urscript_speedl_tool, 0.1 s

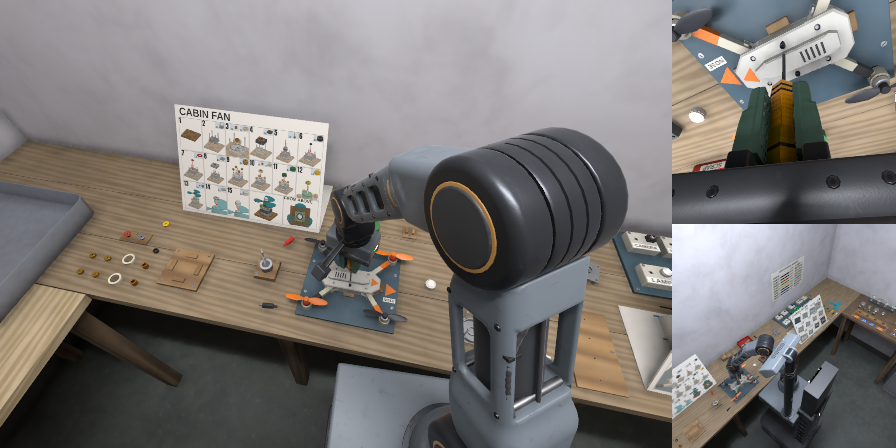R 35 606 370, 0 100 0, -88 0 47, 17. Base. Head 8 52. Camera 748, 0 79 62, 100 0 0

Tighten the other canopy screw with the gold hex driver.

speedl(in_tool([0.009, -0.002, 0.003, 0.00, 0.00, -1.84]), a=5)
rq_move(254)
set_base([0.000, 0.000, 0.00])
set_head([0.00, 0.00])
